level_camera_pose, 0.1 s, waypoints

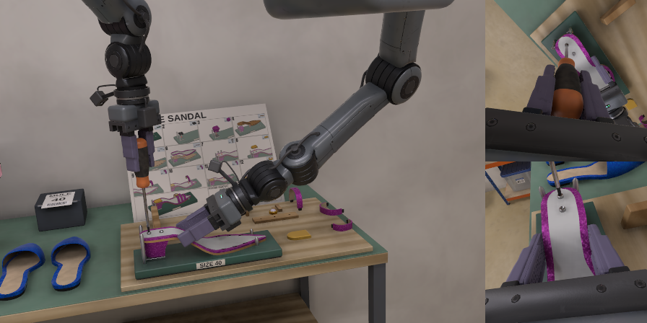R -152 426 1056, -88 45 -15, -17 0 99, 54. L -225 263 1041, 0 100 0, 60 0 80, 30. Base. Camera 504, -2 25 97, 100 7 0
R462606514412545485483500599054 L444566510500600500560500580030 B500500500

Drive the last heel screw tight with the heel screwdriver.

R462606514412545485483500599049 L443566510500600500597500526025
